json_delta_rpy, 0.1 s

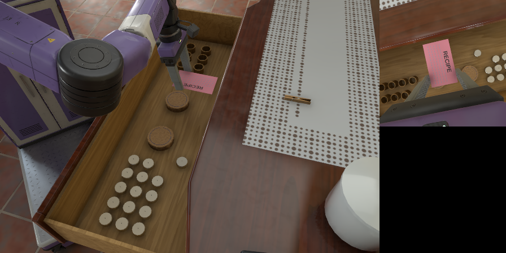R 412 484 190, 15 14 -98, 71 -71 0, 76. Camera 1021 192 817, -54 27 -79, 48 88 -2

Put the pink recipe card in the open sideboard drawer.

{"arm": {"position": {"x": 3.5, "y": 3.1, "z": -20.3}, "grip": 0.68}}
